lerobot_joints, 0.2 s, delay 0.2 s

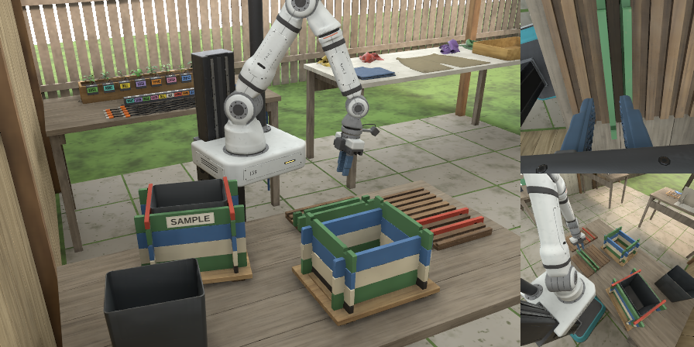R joints -40 26 131 -13 32 -27, 345 208 184, -4 -19 -98, 98 -19 0, 24. Torso joints 597. Base. Camera 1488 -856 880, -77 49 -41, 55 83 -3
{"j1.pos": -40.4, "j2.pos": 26.0, "j3.pos": 131.5, "j4.pos": -13.0, "j5.pos": 32.0, "j6.pos": -27.3, "grip.pos": 22, "t1.pos": 597.1, "forward.pos": 0.0, "left.pos": 0.0, "turn_left.pos": 0.0}

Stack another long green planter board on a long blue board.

{"j1.pos": -38.5, "j2.pos": 34.5, "j3.pos": 133.7, "j4.pos": -19.6, "j5.pos": 21.7, "j6.pos": -21.9, "grip.pos": 22, "t1.pos": 597.1, "forward.pos": -0.2, "left.pos": 0.0, "turn_left.pos": 0.0}
